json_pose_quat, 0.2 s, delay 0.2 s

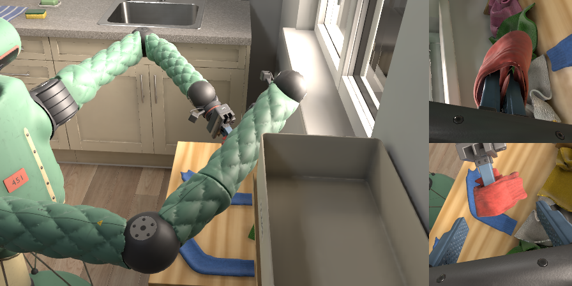R 706 303 271, -44 35 -83, 63 77 -1, 88. L 655 326 177, 72 -54 -44, -33 29 -90, 4. Camera 897 -751 933, -23 79 -56, 96 29 3
{"right": {"position": [0.706, 0.303, 0.271], "rotation": [0.279, -0.324, -0.899, -0.094], "gripper": 0.088}, "left": {"position": [0.655, 0.326, 0.177], "rotation": [0.246, -0.367, 0.765, -0.469], "gripper": 0.004}}

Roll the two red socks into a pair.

{"right": {"position": [0.697, 0.299, 0.224], "rotation": [0.342, -0.297, -0.885, -0.111]}, "left": {"position": [0.656, 0.326, 0.177], "rotation": [0.247, -0.366, 0.765, -0.469], "gripper": 0.000}}
